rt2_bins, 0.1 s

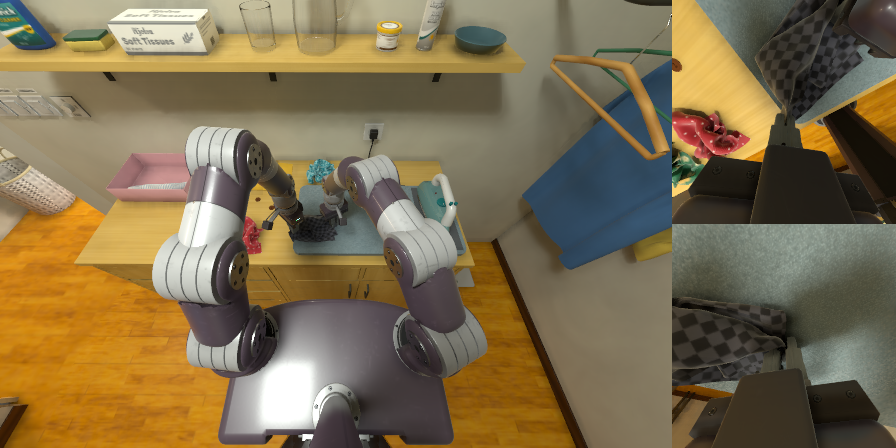R 500 9 926, 1 0 -100, 51 -86 0, 11. L 433 152 990, 0 -1 -100, -71 -70 1, 2. Base. Head 0 57. Camera 12 1 1676, 54 0 -84, 0 -100 0

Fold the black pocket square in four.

0 128 126 138 128 128 137 241 128 127 133 129 127 121 242 128 128 128 128 128
